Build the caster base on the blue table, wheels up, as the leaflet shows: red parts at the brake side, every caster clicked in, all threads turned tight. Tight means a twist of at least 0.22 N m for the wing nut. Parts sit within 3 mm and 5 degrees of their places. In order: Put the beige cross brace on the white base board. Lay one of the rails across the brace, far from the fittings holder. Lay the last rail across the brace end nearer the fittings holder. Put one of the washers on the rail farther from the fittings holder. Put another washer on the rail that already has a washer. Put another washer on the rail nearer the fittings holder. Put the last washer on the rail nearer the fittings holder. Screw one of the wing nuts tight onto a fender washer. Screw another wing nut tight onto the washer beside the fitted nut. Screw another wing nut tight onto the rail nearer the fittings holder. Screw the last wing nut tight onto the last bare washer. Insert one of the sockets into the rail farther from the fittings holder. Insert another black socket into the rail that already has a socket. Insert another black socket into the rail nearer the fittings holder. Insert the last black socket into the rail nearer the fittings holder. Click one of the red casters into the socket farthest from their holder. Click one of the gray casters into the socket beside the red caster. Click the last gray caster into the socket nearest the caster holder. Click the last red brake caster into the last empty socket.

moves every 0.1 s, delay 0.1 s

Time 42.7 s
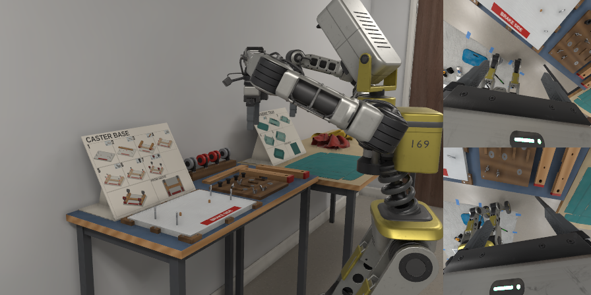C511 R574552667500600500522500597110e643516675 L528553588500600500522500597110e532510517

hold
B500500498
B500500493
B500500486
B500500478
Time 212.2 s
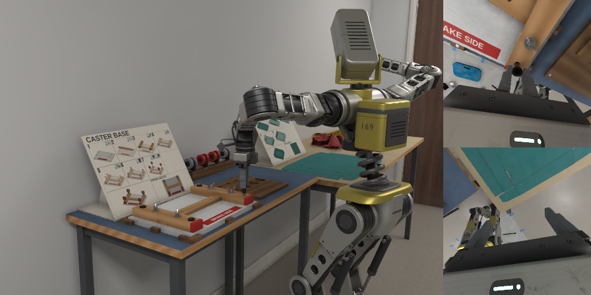C511 R665552745500600500579500562110e725517708 L523611613500600500535500594021e529530546

L500510500
L500513500
L500513500
L500510500
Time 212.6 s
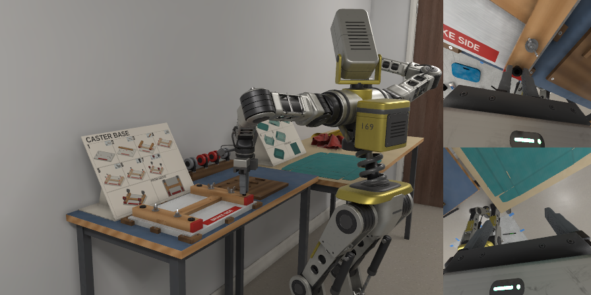C511 R665552745500600500579500562110e725517708 L523616613500600500535500594021e527532547

L500505500
hold
hold
L500500500
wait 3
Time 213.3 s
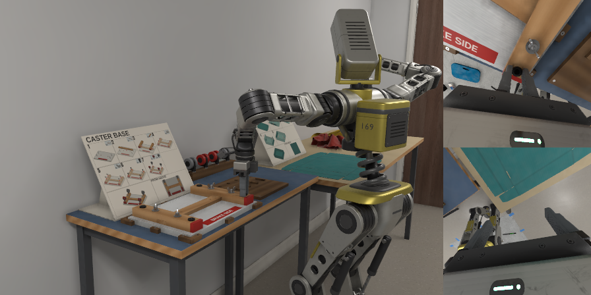C511 R665552745500600500579500562110e725517708 L523618613500600500535500594021e526532548

L500500500500500500539
hold
hold
hold
hold
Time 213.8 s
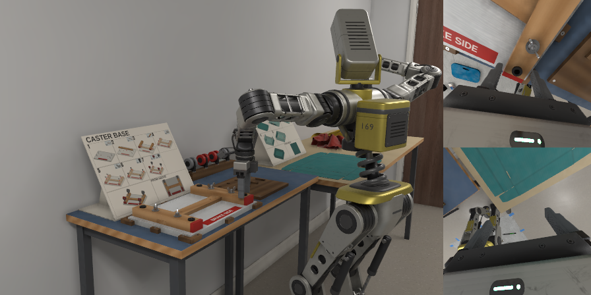C511 R665552745500600500579500562110e725517708 L523618613500600500535500594060e526532548

L500494500
L499486501
L497477507500500501500
L495473516500501502500
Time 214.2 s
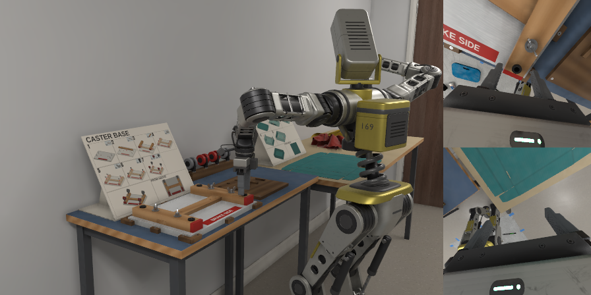C511 R665552745500600500579500562110e725517708 L523614614500600500535500594060e527531547

L490480531501502504500
L485491544502503506500
L482498554503504507500
L480499560503504507500
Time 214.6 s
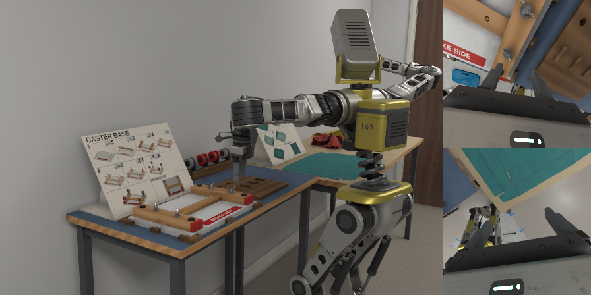C511 R665552745500600500579500562110e725517708 L519607626494600502537500593060e520538554

L480498563503504507500
L480498564503504508500e479527557
L479498564504504508500e485520557
L479498563504504508500e490515555
